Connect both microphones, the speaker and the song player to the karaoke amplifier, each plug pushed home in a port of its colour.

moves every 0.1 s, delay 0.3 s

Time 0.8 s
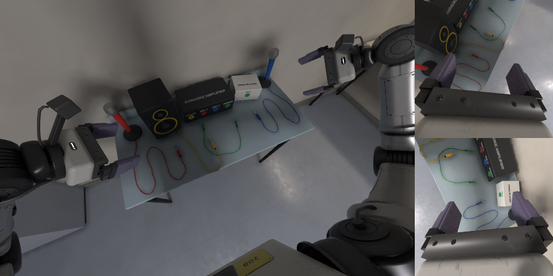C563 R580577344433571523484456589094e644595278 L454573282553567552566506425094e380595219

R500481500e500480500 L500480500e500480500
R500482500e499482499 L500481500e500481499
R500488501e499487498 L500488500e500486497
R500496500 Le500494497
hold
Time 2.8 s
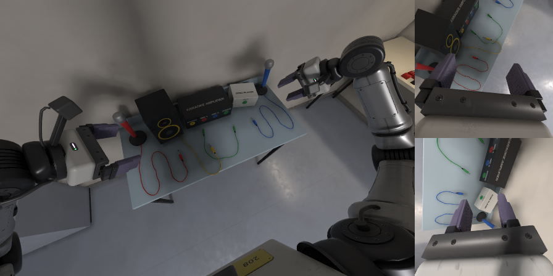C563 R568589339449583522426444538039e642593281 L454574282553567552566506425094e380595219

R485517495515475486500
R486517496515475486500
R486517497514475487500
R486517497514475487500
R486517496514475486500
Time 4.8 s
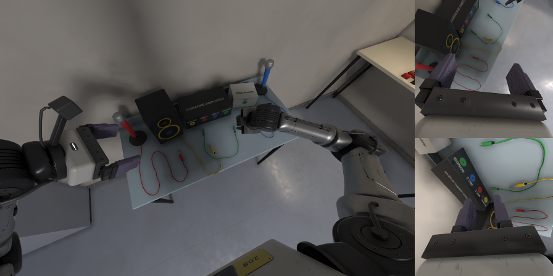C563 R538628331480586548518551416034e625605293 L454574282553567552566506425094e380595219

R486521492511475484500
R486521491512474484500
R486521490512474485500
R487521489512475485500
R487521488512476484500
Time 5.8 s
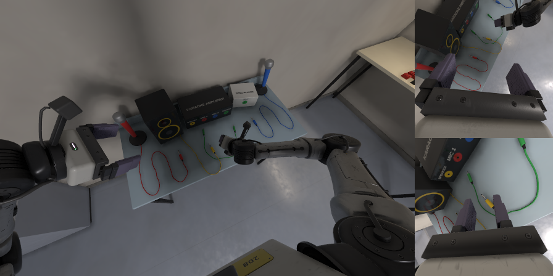C563 R523651320474573563593536497034e617613294 L454574282553567552566506425094e380595219

R489520481512477487500
R491517482511480488500
R493513486508485491500
R496508491505491495500
R498504495502496498500
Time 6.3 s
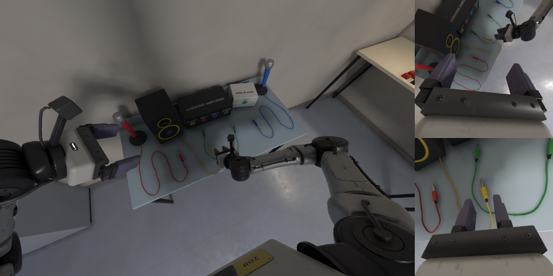C563 R517662310464566566590507543034e613617294 L454574282553567552566506425094e380595219

hold
R500500500500500500500
hold
R500500501
R499503503
R497507507
R495513513
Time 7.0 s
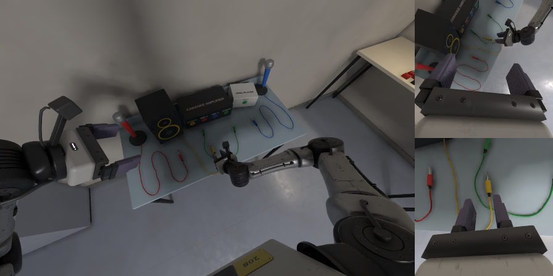C563 R516664308461565566586500551034e612618294 L454574282553567552566506425094e380595219

R493518518
R493521521
R493521521
R495517516
R496512510
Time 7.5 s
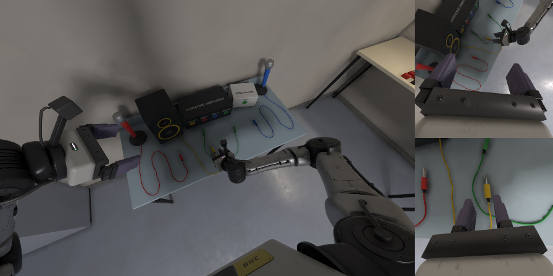C563 R514671314461565566586500551034e609619294 L454574282553567552566506425094e380595219

R497509506
R497507504
R499504503
hold
hold
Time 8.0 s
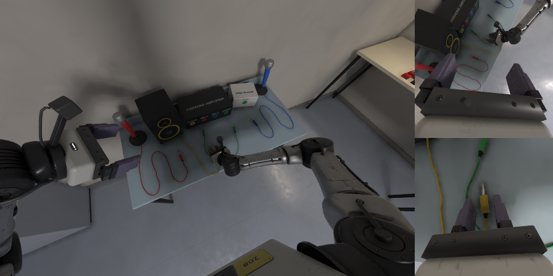C563 R511678321461565566586500551034e606621295 L454574282553567552566506425094e380595219

R500500500500501500466
hold
hold
hold
hold
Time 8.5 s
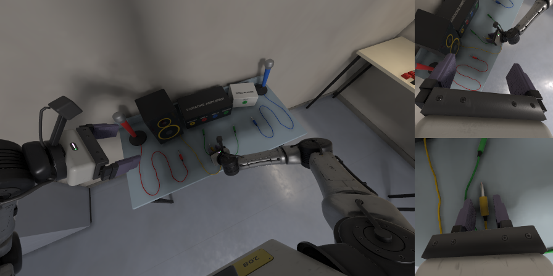C563 R511679321462565566587500550034e605621295 L454574282553567552566506425094e380595219

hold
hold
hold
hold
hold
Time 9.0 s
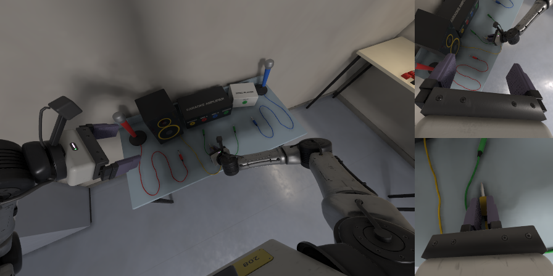C563 R511679321462565566587500550013e605621295 L454574282553567552566506425094e380595219

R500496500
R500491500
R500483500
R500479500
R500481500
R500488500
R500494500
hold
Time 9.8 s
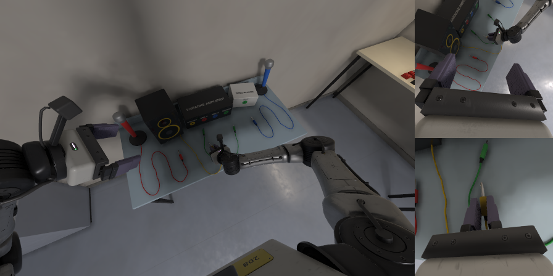C563 R511671321462565566587500550014e607618296 L454574282553567552566506425094e380595219

hold
hold
R495500504501501500500
R488499508501502500500
R477498515500504500500
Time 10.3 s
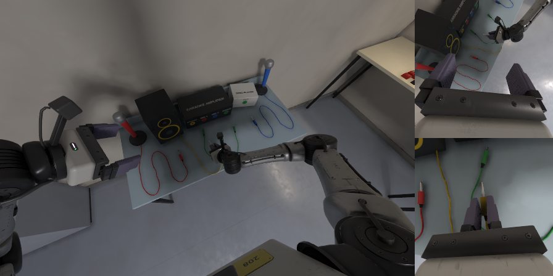C563 R511669321462565566587500550013e607618297 L454574282553567552566506425094e380595219

R468497522500507500500
R463497527500508499500
R462498529500508500500
R469500529500506500500
R478502527500503500500
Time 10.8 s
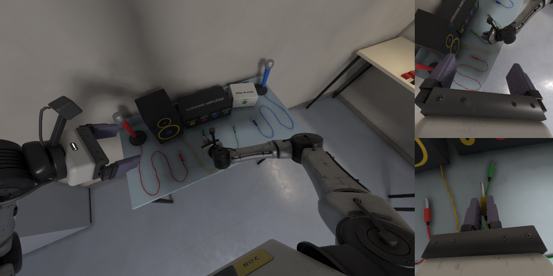C563 R498668330468564570591499542013e592621301 L454574282553567552566506425094e380595219

R487503521
R493502515
R497501507
R499500502
hold
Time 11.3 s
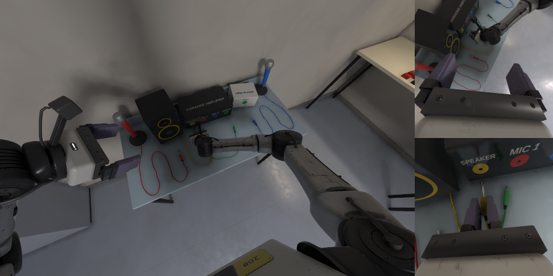C563 R487669343472565571593499537013e579621303 L454574282553567552566506425094e380595219

hold
R499501503499500500500
R498501505498500500500
R497500507497500499500
R498499507497500499500
R498500507498500499500
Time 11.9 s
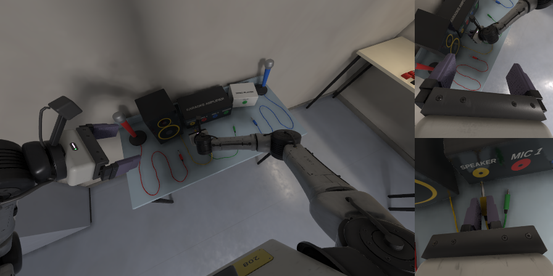C563 R486670345472566570593500537013e578621304 L454574282553567552566506425094e380595219

R499501506498500499500
R498500507
R497500508
R496499510
R496499510
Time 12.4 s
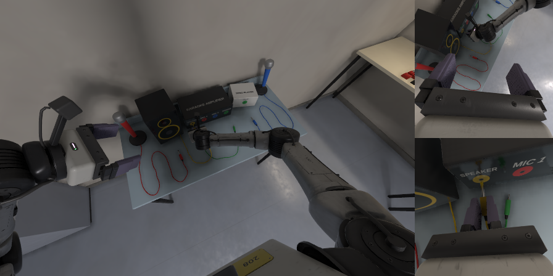C563 R485670348473569567593500537013e576619305 L454574282553567552566506425094e380595219

R497499507503500502500
R499499503505500503500
hold
hold
hold
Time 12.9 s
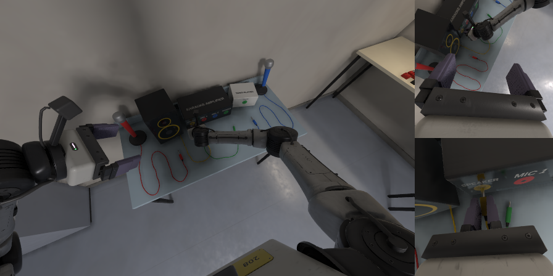C563 R484669351472566569593500537013e575619306 L454574282553567552566506425094e380595219

R498500506502501500500
R497499508
R496499511
R495499514
R494499516
R494498518
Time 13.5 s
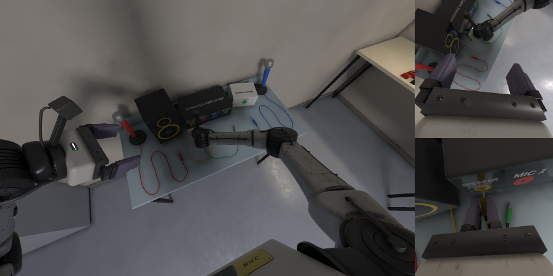C564 R484669351472566570593500537013e574619306 L454574282553567552566506425094e380595220

R493498520
R493497521
R492496522
R492496523
R492495522
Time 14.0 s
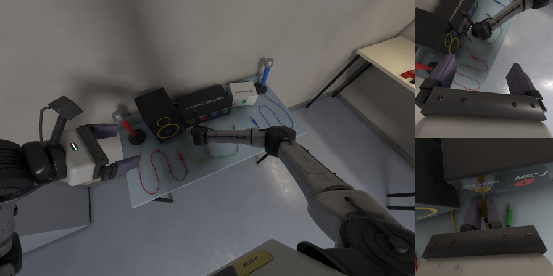C564 R483670353473567569593500537014e572618307 L454574282553567552566506425094e380595220

hold
hold
R492494522
R491494523
hold
hold
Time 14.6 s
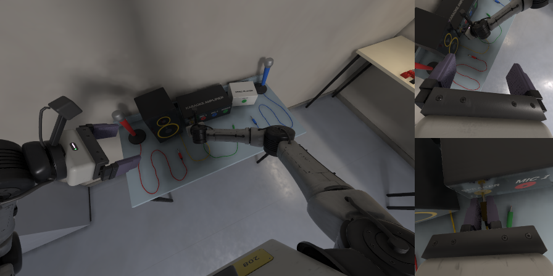C564 R482670355474568568593499537014e571618307 L454574282553567552566506425094e380595220

hold
R496497511502500501500
R499500502500500500500
R501501497
R502502494500500500510
R501501495500500500508
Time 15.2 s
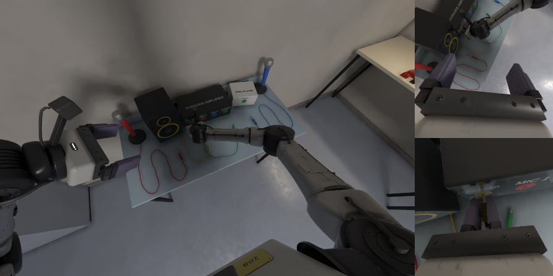C563 R482670355474568568593499536014e572618307 L454574282553567552566506425094e380595219

hold
R501501496
R501501499
R501501498502500501500
R502502495504500502500
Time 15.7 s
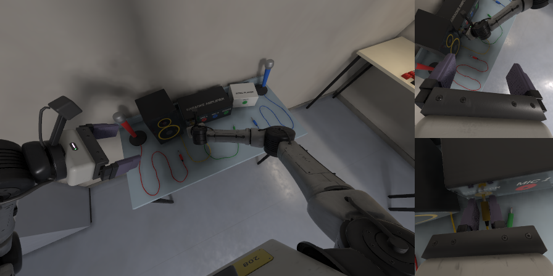C563 R483670354474568568593499536024e572619306 L454574282553567552566506425094e380595219

R503503492505500503500
R503503494505500503500
R502502497504500502500
hold
hold
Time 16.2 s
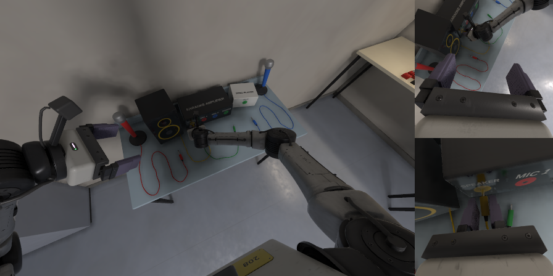C563 R484671352472563572593500536021e575621304 L454574282553567552566506425094e380595219

R499499500500500500478
hold
hold
hold
hold
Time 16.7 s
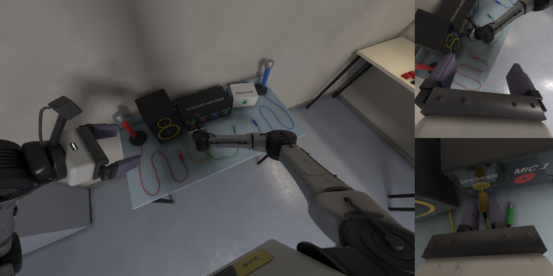C563 R484671351471561574593500536021e575622304 L454574282553567552566506425094e380595219

hold
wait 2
R501500500498500499500
R501499501497500498500
R500499503
R499499506
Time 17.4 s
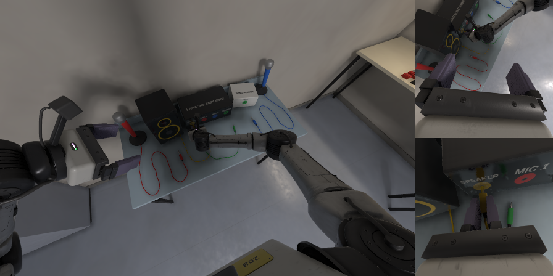C563 R484671351471562573593500536013e575621304 L454574282553567552566506425094e380595219

R498499508
R497499510
R497499511
R496498513
R495497515501500500500
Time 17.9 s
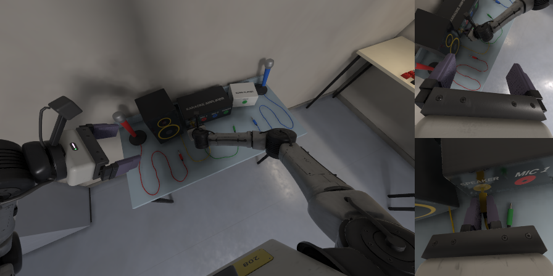C563 R483671352472564571593500536013e574620305 L454574282553567552566506425094e380595219

R494496517
R494496519
R494496518
R495496515
hold
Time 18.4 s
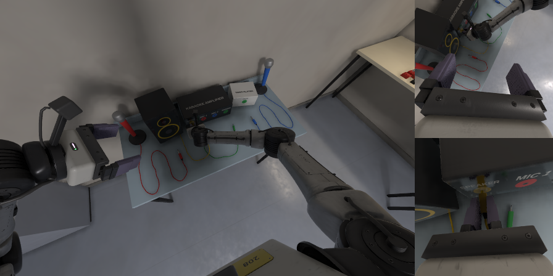C564 R482671354473565571593499537014e572619306 L454574282553567552566506425094e380595220

hold
R498498507501500500500
R500500502500500500500
R501500500
R501500500500500500521
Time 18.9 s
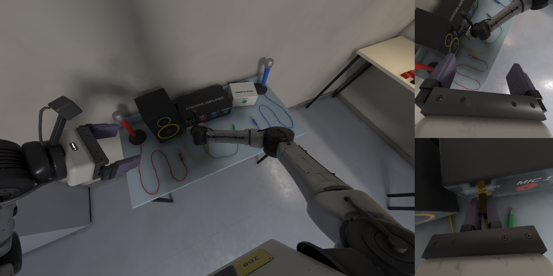C564 R482671355473566570593499537013e572619306 L454574282553567552566506425094e380595220

hold
hold
hold
hold
R500500499
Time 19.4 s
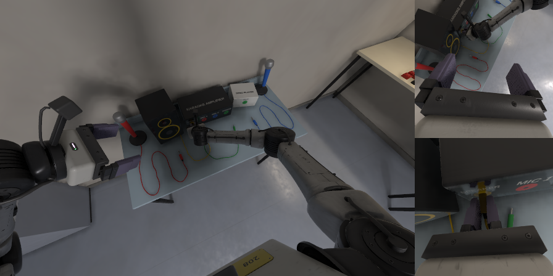C563 R483671355473566570593499537014e572619306 L454574282553567552566506425094e380595219

hold
hold
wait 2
R501495498
R502489494
R505480487501501500500
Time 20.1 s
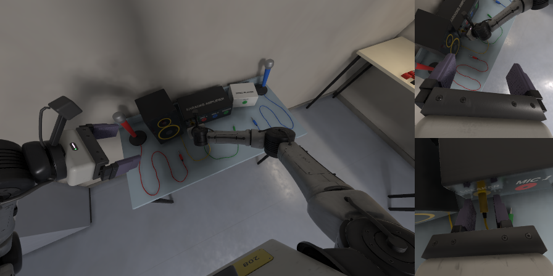C563 R483671354473566570593499537034e572619305 L454574282553567552566506425094e380595219

R510474480501502500500
R519474475501503500500e522493502
R530479475500505500500e529493500
R541489482500506500500
R549498490501506500500
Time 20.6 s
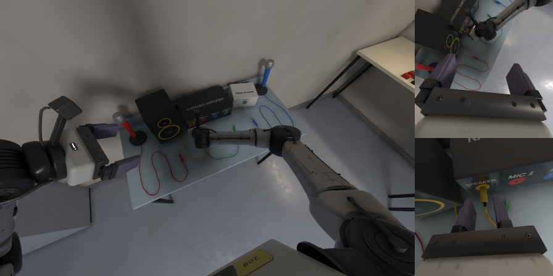C563 R487661346475565572594499534034e580617306 L454574282553567552566506425094e380595219

R553503496501506501500
R553504498501505501500
R552504499501505500500
R552505498501505500500
R553505498501506500500
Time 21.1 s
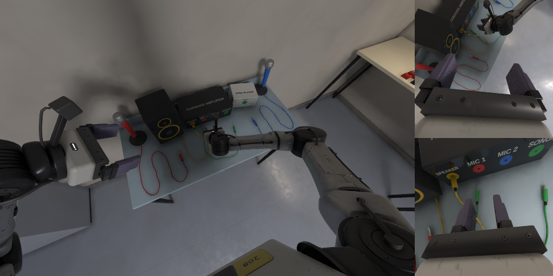C563 R512658341481564575597500525034e601614302 L454574282553567552566506425094e380595219

R552505499501506500500
R546507502501505500500
R538510505501504500500
R523511507
R509510507
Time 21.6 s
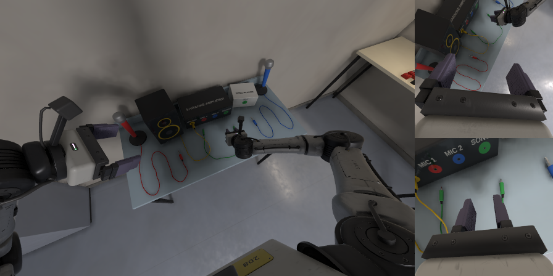C563 R539661340489562577599499515034e622607294 L454574282553567552566506425094e380595219

R502506505
hold
hold
hold
R499504504
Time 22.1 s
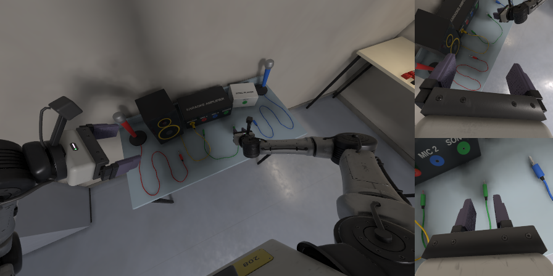C563 R546665343490562578599499513034e625606292 L454574282553567552566506425094e380595219

R498510510500501501500
R497518517499501501500
R497524522
R497523521
R498518516500501500500
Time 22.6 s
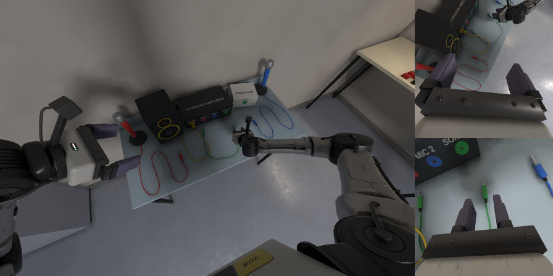C563 R545669347490562578599500512034e622608293 L454574282553567552566506425094e380595219

R499513511
R499509507
R500505503
R500502501
hold
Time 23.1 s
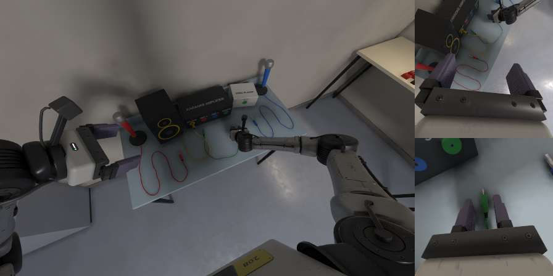C563 R544678355491563577599500511034e617613294 L454574282553567552566506425094e380595219

R500500500500500500465
hold
hold
hold
hold
hold
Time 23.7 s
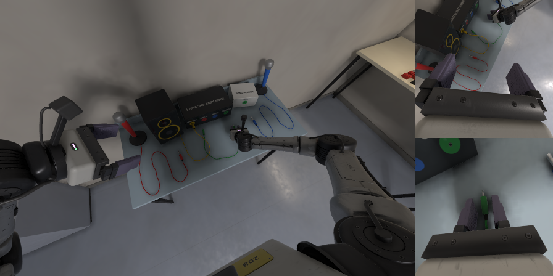C563 R544679355491563578599500511020e617613294 L454574282553567552566506425094e380595219

hold
hold
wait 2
R500494500
R502487502
R509480510
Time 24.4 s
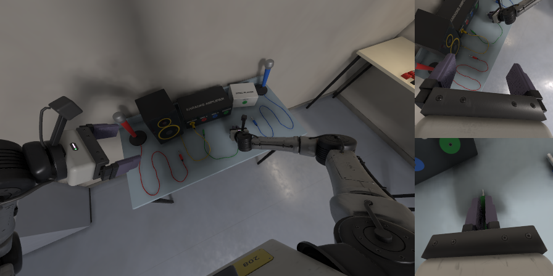C563 R544679355491563578599500511010e617613294 L454574282553567552566506425094e380595219

R518477520500499500500
R527482529
R534489535500499500500
R534495538
R531496539500499500500
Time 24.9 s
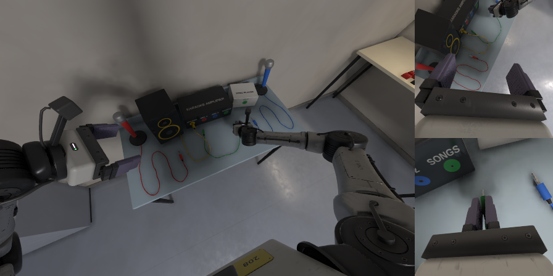C563 R551670363490563577599500512010e622605295 L454574282553567552566506425094e380595219

R521498536
R512500531
R504503523
R500502516
R500502508
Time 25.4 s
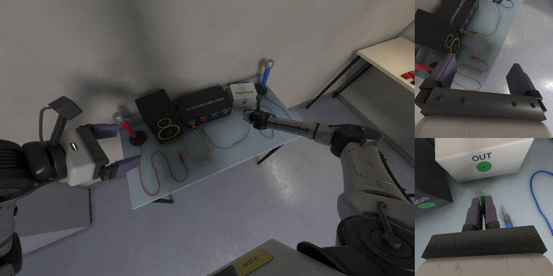C563 R565668382489563577599500514010e622601297 L454574282553567552566506425094e380595219

hold
R500500500
hold
hold
R499500504
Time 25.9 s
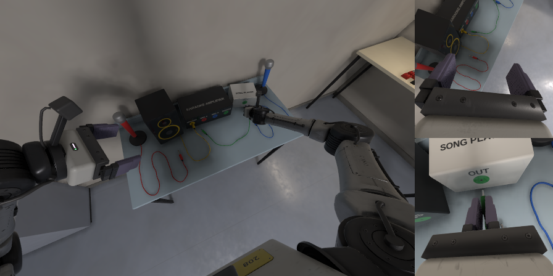C563 R565669387489563577599500513010e620602299 L454574282553567552566506425094e380595219

R499500508500501500500
R499499510
R499499509500501499500
R498500508
R498500507
R499500507
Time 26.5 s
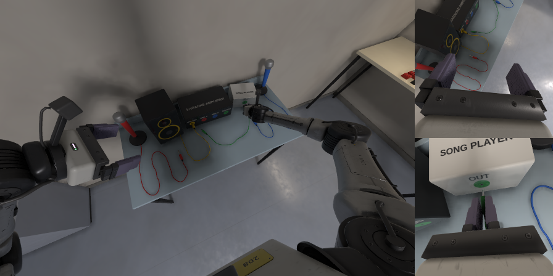C563 R564669390490563577599500512010e617602301 L454574282553567552566506425094e380595219

R500500506
R499499506
R499499508
R499499510
R499498509
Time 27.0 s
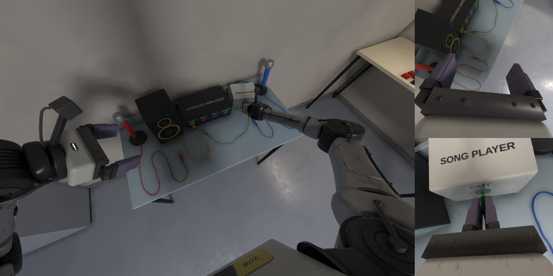C563 R564669393491563577599500512010e615602303 L454574282553567552566506425094e380595219

R499498510
R499498510
R499497510
R498497510
R497497509
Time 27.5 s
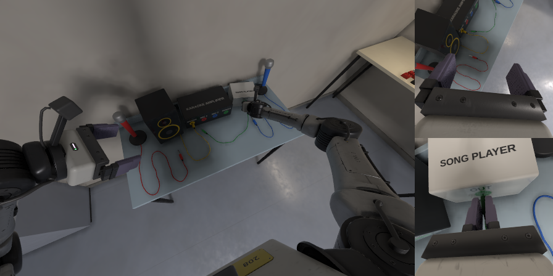C563 R563669396491564577599499512010e612602304 L454574282553567552566506425094e380595219

hold
hold
R494496509502498501500
R494496511502496501500
R493496513502495502500
